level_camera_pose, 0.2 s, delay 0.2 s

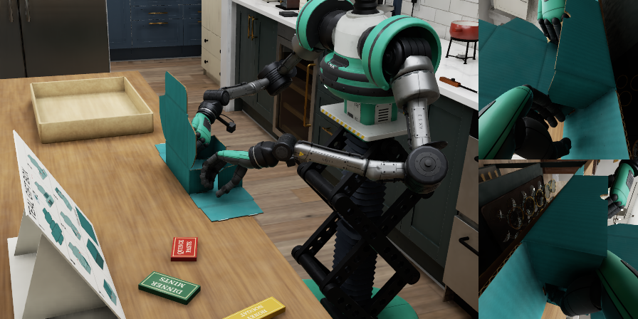R -152 680 1636, -73 64 -26, 35 1 -94, 0, tips 15 40 124, 21 52 126, 4 52 125, -12 50 121, -27 50 109. L -46 671 1412, -56 81 -19, 66 29 -69, 24, tips 15 -27 124, 21 -66 125, 4 -66 125, -12 -67 121, -28 -69 109. Base. Camera 1552, 1 39 92, 100 -2 0
R462670659427564474535501406000t500500500i500500500m500500500r500500500l500500500 L489668603444581481566529431024t500500500i500500500m500500500r500500500l500500500 B500500500

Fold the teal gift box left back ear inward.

R462671659427563473535501406000t502531484i498475487m500499500r500496498l501499500 L481668614447578468566515427024
